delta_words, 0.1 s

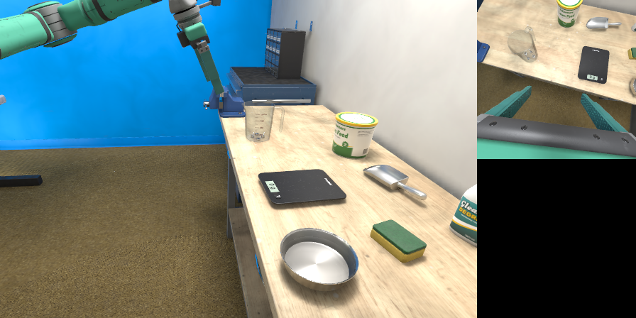R -67 177 864, 34 93 15, 27 6 -96, 128. Camera 454, 1 44 90, 100 -3 0

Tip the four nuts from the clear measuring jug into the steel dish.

R right 14 down 20 away 48 tipaway 1 ccw 5 tipright 5
